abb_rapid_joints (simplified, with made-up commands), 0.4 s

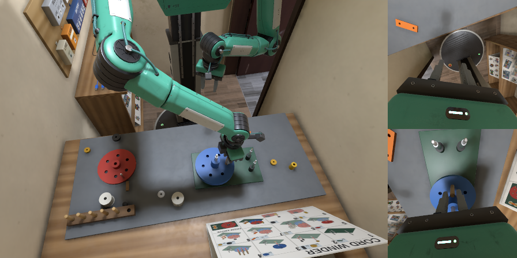R joints 75 5 -122 73 -97 55 -16, 558 19 109, 0 0 -100, 100 1 0, 21. L joints 3 16 -62 127 11 -114 33, 246 29 182, 0 0 -100, -55 -83 0, 44. Torso joints 845. Base. Camera 878 -198 851, -54 14 -83, 24 97 0
T_ROB_R: MoveAbsJ [75.3,4.9,-121.6,73.3,-96.7,54.6,-15.6], v10, fine, tool0;
T_ROB_R: g_MoveTo 21.3;
T_ROB_L: MoveAbsJ [3.5,16.3,-61.5,127.4,11.4,-114.0,33.3], v10, fine, tool0;
T_ROB_L: g_MoveTo 43.5;
Set_torso [845.0];
Set_base [0.0,0.0,0.0];

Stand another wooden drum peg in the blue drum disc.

T_ROB_R: MoveAbsJ [81.3,10.8,-121.2,81.5,-94.7,56.2,-15.8], v200, fine, tool0;
T_ROB_L: MoveAbsJ [3.4,16.3,-61.6,127.2,11.4,-113.8,33.3], v10, fine, tool0;
Set_torso [846.2];
Set_base [-0.1,0.1,0.0];
